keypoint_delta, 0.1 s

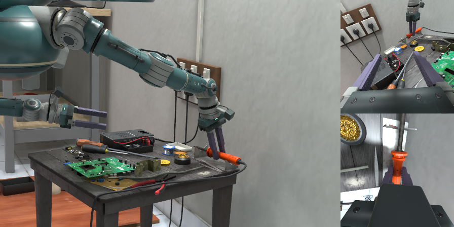R 172 468 1652, 25 95 18, 76 -31 58, 19. L -208 384 1712, 98 14 12, 9 23 -97, 80. Camera 504, 1 20 98, 100 -3 0

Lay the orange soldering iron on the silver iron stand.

R500504500486506489514494511 L500500500
